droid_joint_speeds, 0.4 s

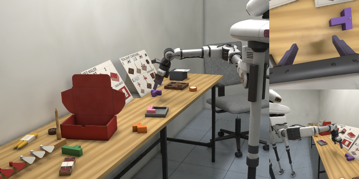R joints 38 103 -91 89 -89 69 22, 872 100 101, 36 15 -92, 51 -86 6, 93. Torso joints 524. Base. Camera -802 1535 639, 78 -58 -25, -61 -79 -5

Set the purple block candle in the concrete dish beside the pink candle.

[-0.04, -0.19, 0.04, -0.67, 0.15, -0.04, -0.61, 0.15, 0.000, 0.000, 0.000, 0.000]
